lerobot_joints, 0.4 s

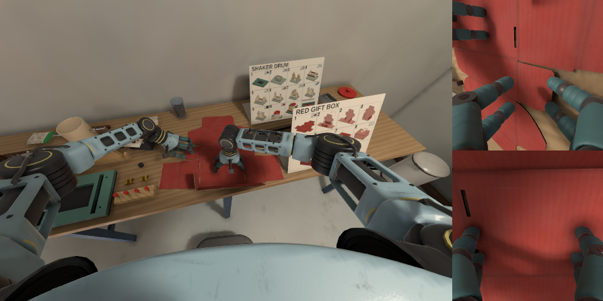R joints 61 19 -90 80 64 -76 -25, 455 -47 15, 0 0 -100, 1 100 0, 112, tips 19 -66 132, 19 65 131, -19 65 131, -19 -66 131. L joints 67 36 -96 60 125 -53 -86, 546 145 39, 1 -60 -80, -1 80 -60, 39, tips 18 31 131, 19 -24 131, -19 -24 131, -19 31 131. Torso joints 812. Base. Head -5 56. Camera 122 -3 650, 56 -5 -83, -9 -100 0
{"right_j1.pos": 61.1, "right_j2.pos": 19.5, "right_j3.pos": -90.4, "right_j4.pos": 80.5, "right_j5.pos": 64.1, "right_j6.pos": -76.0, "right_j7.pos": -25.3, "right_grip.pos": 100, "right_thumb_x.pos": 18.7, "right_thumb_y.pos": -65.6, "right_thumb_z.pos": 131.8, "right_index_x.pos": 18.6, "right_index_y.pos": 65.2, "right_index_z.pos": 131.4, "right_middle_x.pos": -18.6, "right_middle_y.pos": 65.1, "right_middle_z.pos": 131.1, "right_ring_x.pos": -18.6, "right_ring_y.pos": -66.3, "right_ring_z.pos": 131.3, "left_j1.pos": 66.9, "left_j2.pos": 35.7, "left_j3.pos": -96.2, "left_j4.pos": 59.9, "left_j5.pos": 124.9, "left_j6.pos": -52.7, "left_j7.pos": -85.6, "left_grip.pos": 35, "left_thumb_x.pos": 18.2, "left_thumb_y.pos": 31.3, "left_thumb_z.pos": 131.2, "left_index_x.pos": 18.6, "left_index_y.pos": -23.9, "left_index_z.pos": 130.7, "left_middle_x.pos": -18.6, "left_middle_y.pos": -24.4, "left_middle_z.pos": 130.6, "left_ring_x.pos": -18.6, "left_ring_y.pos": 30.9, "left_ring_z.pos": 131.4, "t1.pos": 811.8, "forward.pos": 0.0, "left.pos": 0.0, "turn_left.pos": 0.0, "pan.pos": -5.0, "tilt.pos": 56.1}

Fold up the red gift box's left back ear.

{"right_j1.pos": 60.2, "right_j2.pos": 19.1, "right_j3.pos": -91.0, "right_j4.pos": 79.1, "right_j5.pos": 63.8, "right_j6.pos": -74.9, "right_j7.pos": -26.2, "right_grip.pos": 89, "right_thumb_x.pos": 18.7, "right_thumb_y.pos": -60.6, "right_thumb_z.pos": 132.8, "right_index_x.pos": 18.6, "right_index_y.pos": 61.3, "right_index_z.pos": 132.2, "right_middle_x.pos": -18.6, "right_middle_y.pos": 64.0, "right_middle_z.pos": 131.6, "right_ring_x.pos": -18.6, "right_ring_y.pos": -58.8, "right_ring_z.pos": 134.0, "left_j1.pos": 72.8, "left_j2.pos": 35.6, "left_j3.pos": -100.9, "left_j4.pos": 65.5, "left_j5.pos": 120.6, "left_j6.pos": -51.9, "left_j7.pos": -76.3, "left_grip.pos": 23, "left_thumb_x.pos": 18.2, "left_thumb_y.pos": 24.3, "left_thumb_z.pos": 130.2, "left_index_x.pos": 18.6, "left_index_y.pos": -18.1, "left_index_z.pos": 129.8, "left_middle_x.pos": -18.6, "left_middle_y.pos": -18.6, "left_middle_z.pos": 129.7, "left_ring_x.pos": -18.6, "left_ring_y.pos": 20.0, "left_ring_z.pos": 129.4, "t1.pos": 811.5, "forward.pos": -0.1, "left.pos": 0.1, "turn_left.pos": 0.0, "pan.pos": -5.0, "tilt.pos": 56.0}
